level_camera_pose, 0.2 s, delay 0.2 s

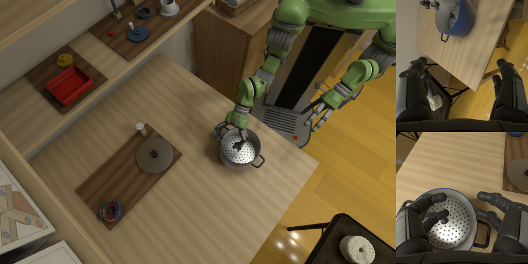R 90 932 366, -33 71 -63, -89 -1 46, 52, tips 18 -34 134, 18 34 135, -18 34 135, -18 -34 135. L 427 881 445, -57 70 -42, 30 66 69, 126, tips 18 74 147, 18 -74 147, -18 -74 147, -18 74 147. Base. Camera 1079, -3 91 41, 100 4 0
R522733342467571437411499546052t500500500i500500500m500500500r500500500 L607720361443570458530566569126t500500500i500500500m500500500r500500500 B500500500

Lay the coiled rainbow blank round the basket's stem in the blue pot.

R498732347457569442419499558057t500498502i500503502m500502502r500498502
